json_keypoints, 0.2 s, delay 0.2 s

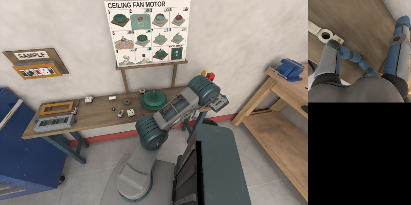R -190 -597 0, 32 -55 -77, -90 -43 -7, 0, tips 0 -9 128, 117 0 144, 0 10 129, -115 0 145. Base. Head -78 48. Camera -44 85 708, 14 -66 -74, -98 -21 0
{"arm": {"points": [-228.3, -531.1, 93.2, -180.7, -592.3, 1.1, -199.1, -601.0, -0.4], "thumb": [0.0, -9.2, 128.3], "index": [116.8, 0.0, 144.4], "middle": [0.0, 10.2, 128.7], "ring": [-115.2, 0.0, 145.2]}, "base": [0.0, 0.0, 0.000], "head": [-1.360, 0.831]}

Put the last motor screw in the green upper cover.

{"arm": {"points": [-226.3, -510.5, 130.9, -185.9, -572.4, 35.9, -203.7, -581.6, 36.4], "thumb": [0.0, -6.7, 125.5], "index": [116.7, 0.0, 144.5], "middle": [0.0, 6.0, 125.3], "ring": [-115.6, 0.0, 144.9]}, "base": [-0.2, 0.0, 0.000], "head": [-1.358, 0.831]}
